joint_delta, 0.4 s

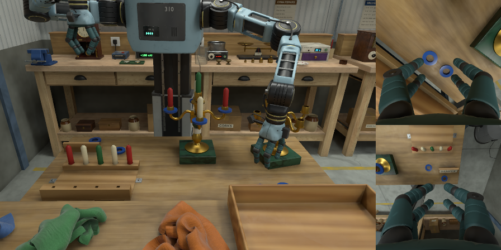R joints 94 70 -71 134 -73 105 -33, 333 -228 423, 0 0 -100, 15 -99 0, 19, tips 18 -18 131, 19 18 131, -19 18 131, -19 -17 131. L joints 62 66 -88 79 -94 65 159, 459 426 117, -3 -4 -100, -83 56 0, 54, tips 19 35 131, 19 -35 131, -19 -35 131, -19 35 131. Torso joints 810. Base. Camera 1239 269 574, -90 -13 -42, -14 99 1

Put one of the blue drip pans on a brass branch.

R500501500501501500501501t500500500i500500500m500500500r500500500 L469396491371478448474501t500500500i500499500m500500500r500501500 B500500500
